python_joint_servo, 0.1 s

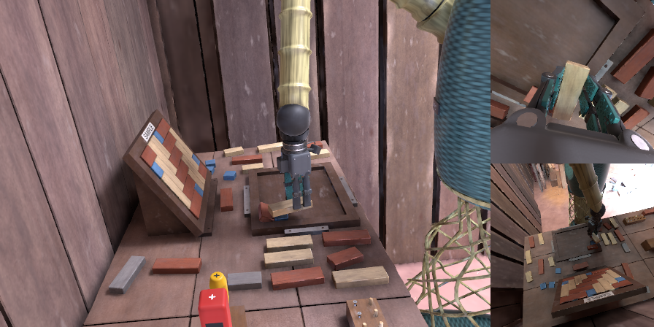R joints 129 -2 31 123 -68 -24 57, 537 22 85, 0 0 -100, -50 87 0, 39. Torso joints 660. Base. Camera 408 970 642, 25 -87 -42, -97 -23 -10
arm.servo_j([2.248, -0.033, 0.534, 2.146, -1.179, -0.422, 1.003])
arm.gripper.move(0.039)
torso.move(0.660)
base.move(0.000, 0.000, 0.000)

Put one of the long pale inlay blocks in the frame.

arm.servo_j([2.292, -0.088, 0.490, 2.206, -1.168, -0.335, 1.180])
arm.gripper.move(0.000)
